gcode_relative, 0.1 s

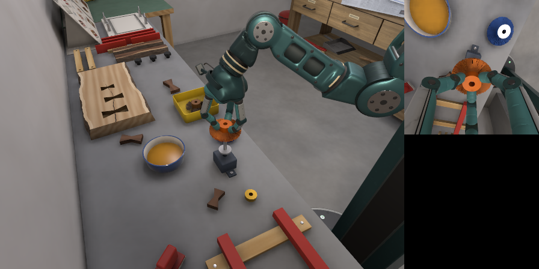R 440 -189 1001, 0 0 -100, -100 9 0, 27, tips 0 -21 152, 20 11 152, -18 11 152. Base. Camera 609 277 1430, -16 -71 -68, -96 26 -4

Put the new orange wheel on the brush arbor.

G91 G1 X-0.1 Y0.0 Z-1.1 A0.0 B0.0 C0.0 S11.7
